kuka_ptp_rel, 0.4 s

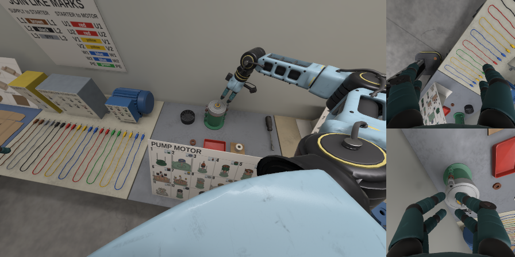R joints 66 77 -75 95 -91 69 71, 494 -405 198, 20 14 -97, -57 82 0, 16, tips 19 -16 131, 19 16 131, -19 16 131, -19 -16 131. L joints 136 83 -123 113 -80 100 29, 399 382 354, 0 0 -100, 100 0 0, 112, tips 19 66 131, 19 -66 131, -19 -66 131, -19 66 131. Torso joints 848. Base. Head -26 57. Camera 116 -31 684, 49 -23 -84, -43 -90 0

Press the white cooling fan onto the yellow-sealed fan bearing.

R: PTP_REL {A1 0.15, A2 0.06, A3 0.03, A4 0.78, A5 -0.40, A6 0.20, A7 0.80}
R: GRIP(16.5)
L: PTP_REL {A1 0.07, A2 0.67, A3 -0.03, A4 -0.15, A5 -0.30, A6 0.18, A7 -0.66}
SET_base({forward -13.2, left 58.4, turn_left -4.23})
